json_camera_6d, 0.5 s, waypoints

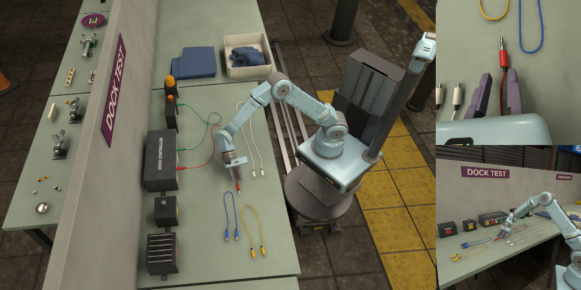R 72 151 1513, 23 97 -4, -97 22 -11, 26. Base. Camera 1297, -5 -63 -77
{"arm": {"position": [0.072, 0.151, 1.513], "rotation": [0.101, -0.068, -0.993, -0.968, 0.222, -0.113], "gripper": 0.026}, "base": [0.000, 0.000, 0.000]}

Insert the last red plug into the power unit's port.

{"arm": {"position": [0.078, 0.166, 1.519], "rotation": [0.100, -0.067, -0.993, -0.969, 0.220, -0.112], "gripper": 0.026}, "base": [0.000, 0.000, 0.000]}
